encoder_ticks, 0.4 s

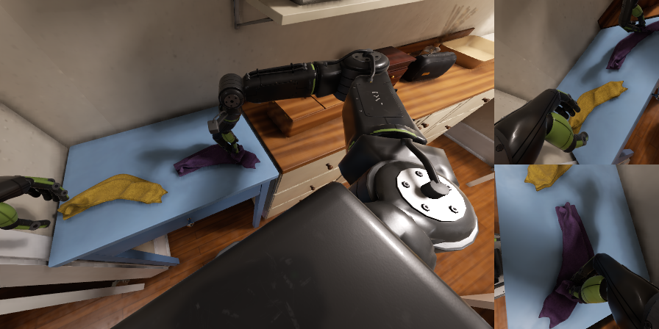R joints 88 49 -97 110 82 -73 25, 414 -189 172, -37 -27 -89, 71 53 -46, 0, tips 15 40 125, 22 54 127, 4 50 127, -13 47 122, -27 49 110. L joints 33 65 -13 128 77 -84 12, 402 266 285, 0 1 -100, -84 54 0, 41, tips 15 -19 124, 21 -75 125, 4 -74 125, -13 -75 122, -28 -77 109. Torso joints 412. Base. Camera 80 -37 640, 46 -29 -84, -53 -85 0
3054,2611,941,3296,2986,1213,2334,0,15,40,125,22,54,127,4,50,127,-13,47,122,-27,49,110,2420,2785,1900,3500,2921,1091,2183,41,15,-19,124,21,-75,125,4,-74,125,-13,-75,122,-28,-77,109,412,0,0,2048

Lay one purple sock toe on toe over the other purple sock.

3042,2487,923,3146,3038,1136,2300,0,17,61,117,20,40,121,5,43,123,-13,47,122,-27,49,110,2420,2784,1900,3500,2922,1091,2183,41,15,-18,124,21,-75,125,5,-74,125,-13,-75,122,-28,-77,109,412,0,0,2048
